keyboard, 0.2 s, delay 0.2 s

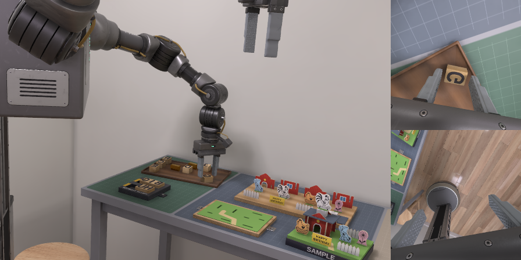R 119 29 821, 0 100 0, 19 0 -98, 110. L 81 508 1518, 0 100 0, -88 0 -48, 48. Base. Camera 548, 2 23 97, 100 -7 0

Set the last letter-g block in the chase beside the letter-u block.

L> f1
